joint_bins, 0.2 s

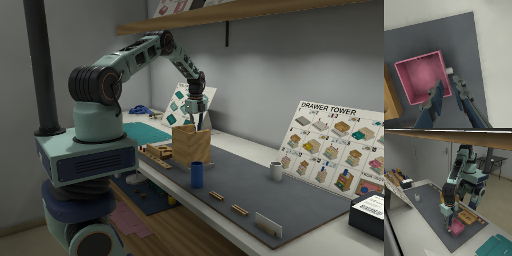R joints -32 66 -1 55 1 59 -62, 594 341 66, 0 -1 -100, 100 5 0, 22. Torso joints 404. Base. Camera -213 -849 466, 53 81 -24, 83 -55 -1

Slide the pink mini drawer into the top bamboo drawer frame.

125 133 122 128 135 123 125 41 128 128 128 128
